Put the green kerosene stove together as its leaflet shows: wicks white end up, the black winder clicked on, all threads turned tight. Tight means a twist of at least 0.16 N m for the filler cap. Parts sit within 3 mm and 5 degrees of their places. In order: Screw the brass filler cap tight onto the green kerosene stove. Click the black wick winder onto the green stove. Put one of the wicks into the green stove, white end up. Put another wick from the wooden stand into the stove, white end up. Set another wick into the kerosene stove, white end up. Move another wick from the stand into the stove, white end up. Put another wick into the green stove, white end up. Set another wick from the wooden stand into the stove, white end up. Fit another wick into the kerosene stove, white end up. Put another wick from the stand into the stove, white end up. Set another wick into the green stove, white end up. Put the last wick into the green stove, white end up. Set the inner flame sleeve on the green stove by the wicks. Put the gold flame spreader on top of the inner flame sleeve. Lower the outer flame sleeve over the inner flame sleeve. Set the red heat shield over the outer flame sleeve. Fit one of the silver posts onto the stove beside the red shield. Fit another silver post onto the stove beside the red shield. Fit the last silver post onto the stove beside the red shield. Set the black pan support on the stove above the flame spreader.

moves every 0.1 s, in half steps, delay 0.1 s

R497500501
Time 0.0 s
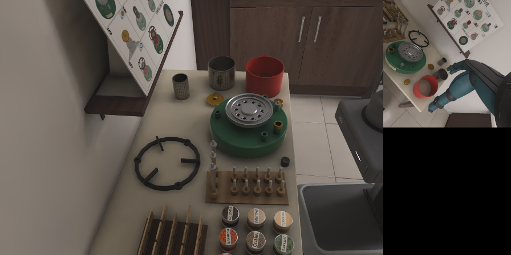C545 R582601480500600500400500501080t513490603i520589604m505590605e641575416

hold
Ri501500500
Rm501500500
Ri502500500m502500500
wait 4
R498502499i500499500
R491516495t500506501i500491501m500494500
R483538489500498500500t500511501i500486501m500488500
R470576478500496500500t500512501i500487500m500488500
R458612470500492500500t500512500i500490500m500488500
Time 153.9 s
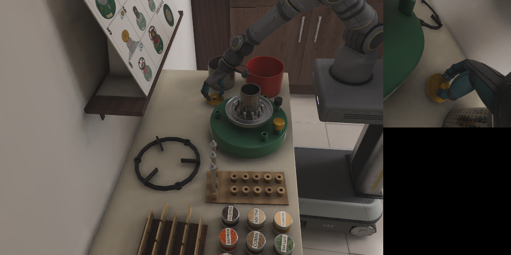C545 R504688476500600500402500481029t513518604i520560605m505560605e588591472

R501500503t500504500i500496500m500496500
R502502505t500505500i500495500m500495500
Rt500505500i500495500m500495500
R501502503t500504500i500495500m500495500
Rt500504500i500495500m500495500
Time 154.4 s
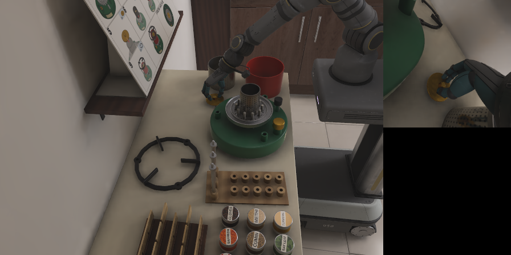C545 R505688477500600500402500481021t513522604i520556605m505556605e588591472

Rt500504500i500495500m500495500
Rt500504500i500495500m500495500
Rt500504500i500495500m500495500
Rt500505500i500495500m500495500
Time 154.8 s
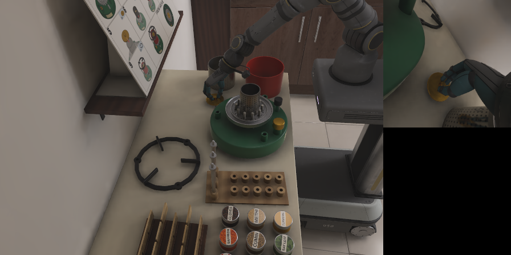C545 R505688477500600500402500481011t513526605i520550605m505550605e588591472

Rt499500500i500494500m500500499
Rt500504499i499498499m500498499
Rt500507497i499498498m500497498
Rt501506498i499500499m500498499
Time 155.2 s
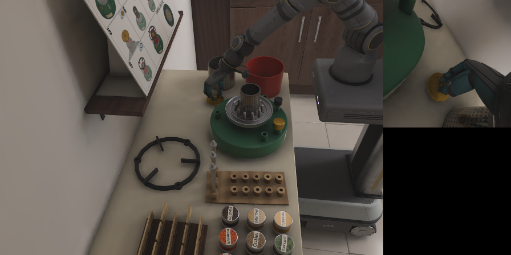C545 R505688477500600500402500481008t513527605i520546606m505548605e588591472

R499496502
R501480503t500504499
R502456501500498500500i500497499m500497499
R512416496500494500500
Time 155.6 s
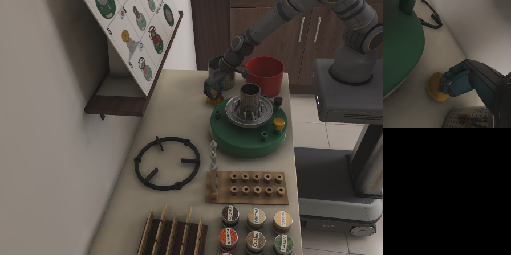C545 R505688477500600500402500480007t513528604i520548606m506549605e589590472

R526380488498488499500
R547358477498484499500i499498499
R562354465500480500500t500505499
R575360446501478498500i499498499
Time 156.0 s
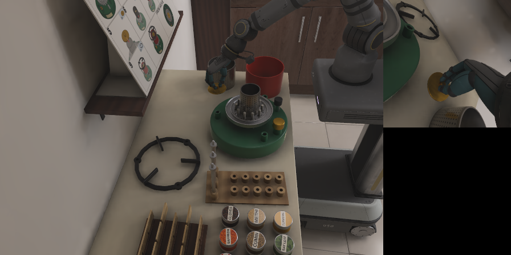C545 R508671475499600500403499475007t513528604i520547605m506548605e599583472

R580370431501478498500
R580380414499476497500
R575392400499476497500
R562406382501478498500
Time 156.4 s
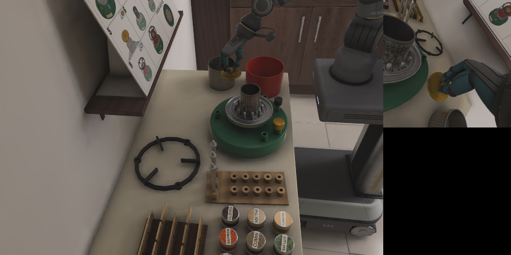C545 R521649464499600500407499463007t513528605i520547605m506548605e618575481

R547422370501480498500
R531450375500484500500
R514478390500486500500
R504506425
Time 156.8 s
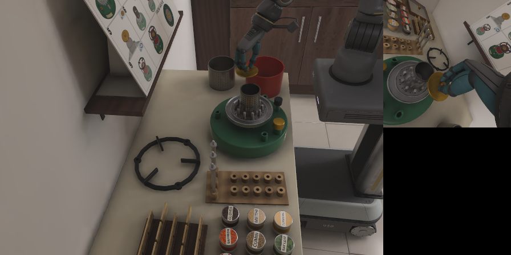C545 R530636444500600500412500453007t513528605i520547605m506548605e624574486

R499522457498494499500
R500520483
hold
hold
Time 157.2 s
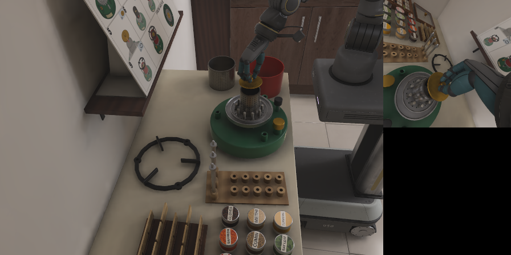C545 R530638434500600500414500449007t513528605i520547605m506548605e621575482

R499500502
hold
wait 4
R499508502
R500516500502500501500
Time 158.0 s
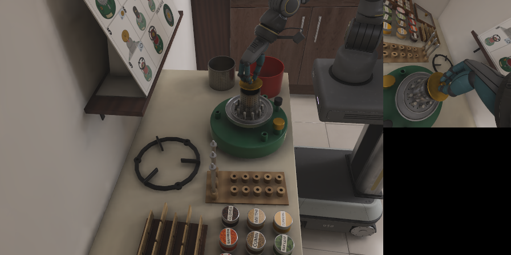C545 R530638434500600500414500449007t513528605i520547605m506548605e621575481

R500522500
R502522501
R501518503
R499514502t501506498
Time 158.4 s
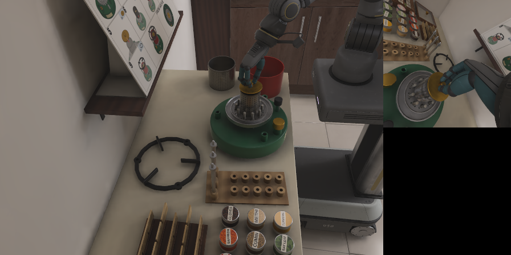C545 R531642434500600501414500449007t513528605i520547605m506548605e621575481

hold
R499504502
hold
hold
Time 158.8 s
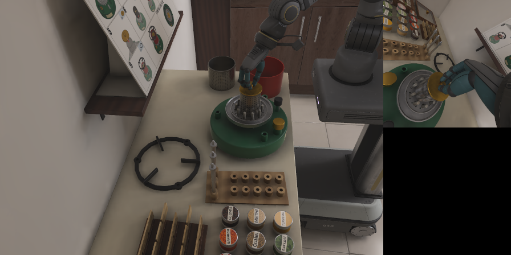C545 R531643434500600500414500449007t513528604i520548605m506548605e621575480

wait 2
Rt500504499i500498500
R499496502t500501500i500499500m500499500
R499488502t500499500i500501500m500501500
R499478504t500499500
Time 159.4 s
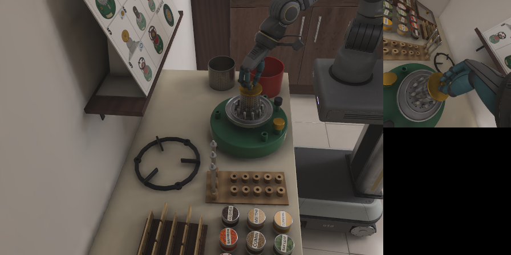C545 R531643434500600501414500449007t513528604i520548606m506548606e621575480

R498470506t500498500i500502500m500502500
R491468512t500497500i500505500m500504500
R474476537501502498500t500495500i500507500m500507500
R452488568502504494500t500497500
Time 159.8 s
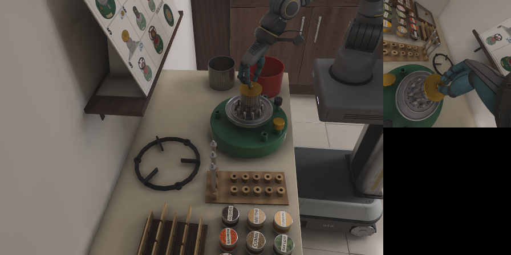C545 R530639434500600500414500449012t513526605i520550605m506551606e621575481

R433506603503506492500
R422522627503508491500e447514457
R421534641505510491500e434522459
R423542647505512491500e423528466
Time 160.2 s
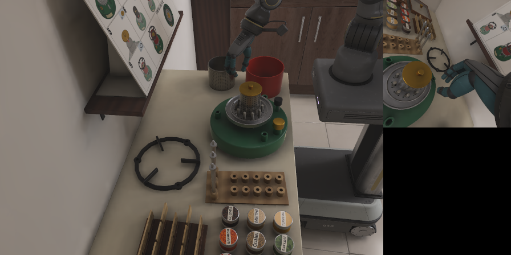C545 R521639448504600502413504451020t513523605i520556605m506556606e616576477

R431548649505512491500e416534480
R436554651505512491500
R443562650506512489500
R449570645505512491500
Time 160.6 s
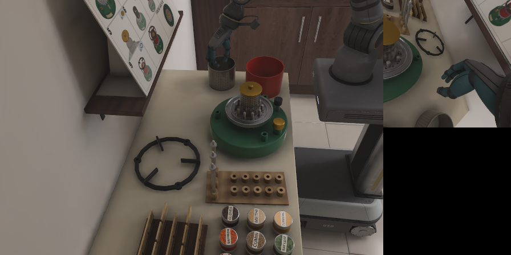C545 R509646473510599504410511457021t513523605i520556605m506557606e603581473

R460576628503510491500
R472576605502508494500
R484566569
R493550538503504499500
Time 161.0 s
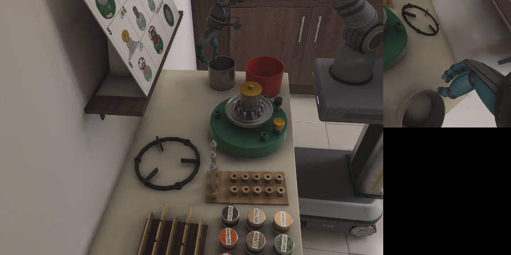C545 R502659494516599506409517463021t513523605i520556605m506557606e588589477

R496530516
hold
R499502502500500500500
hold
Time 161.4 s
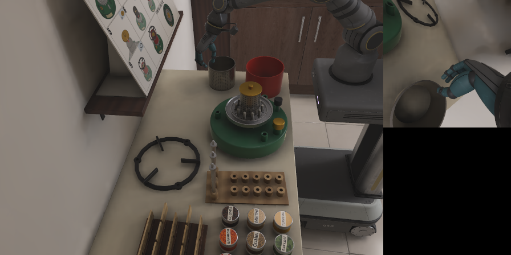C545 R501665499516598507408518465021t513523605i520556605m506557606e585592478

hold
R501500503
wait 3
R500500500
R501502498
R503506497
R504510495
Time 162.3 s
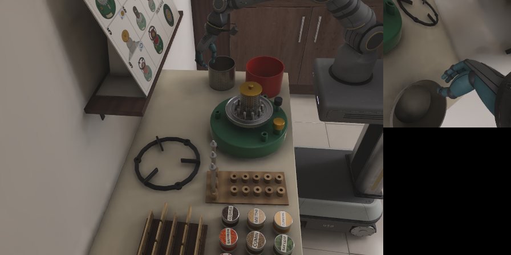C545 R501666499516598507408518464021t513523605i520556605m506557606e585592478

R504512495
R501514498
R500514500
R499516502
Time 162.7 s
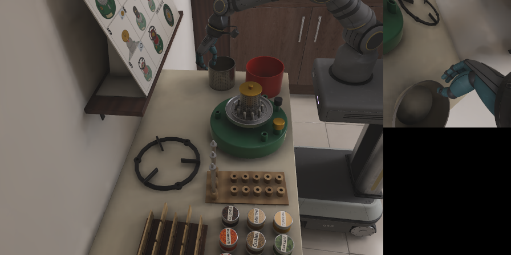C545 R501668498516598507408518464021t513523605i520556605m506557606e585592478

R502514501
R502514501
R500512500
R499508502
